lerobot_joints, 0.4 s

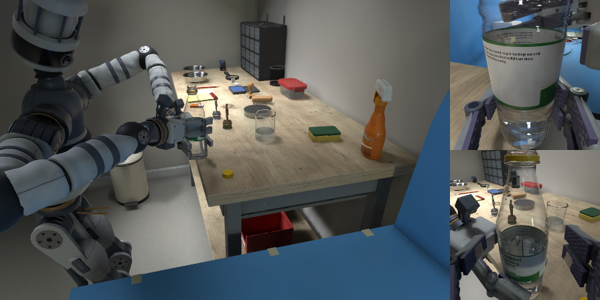R joints 165 84 30 139 85 10 12, 391 -144 1042, 64 74 -21, 76 -65 0, 95. L joints 122 21 57 115 -40 23 144, 402 -139 971, 33 -92 -21, -94 -34 0, 59. Torso joints 431. Camera 317 -929 1352, 18 87 -45, 98 -22 -3
{"right_j1.pos": 164.8, "right_j2.pos": 83.6, "right_j3.pos": 29.9, "right_j4.pos": 138.6, "right_j5.pos": 85.1, "right_j6.pos": 10.5, "right_j7.pos": 11.6, "right_grip.pos": 79, "left_j1.pos": 121.8, "left_j2.pos": 21.2, "left_j3.pos": 56.8, "left_j4.pos": 115.0, "left_j5.pos": -40.1, "left_j6.pos": 23.4, "left_j7.pos": 144.4, "left_grip.pos": 49, "t1.pos": 431.0}

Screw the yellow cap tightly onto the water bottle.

{"right_j1.pos": 170.9, "right_j2.pos": 88.2, "right_j3.pos": 40.1, "right_j4.pos": 129.2, "right_j5.pos": 116.1, "right_j6.pos": 43.3, "right_j7.pos": -19.8, "right_grip.pos": 69, "left_j1.pos": 123.3, "left_j2.pos": 21.2, "left_j3.pos": 56.7, "left_j4.pos": 115.6, "left_j5.pos": -39.3, "left_j6.pos": 23.7, "left_j7.pos": 144.1, "left_grip.pos": 41, "t1.pos": 427.8}
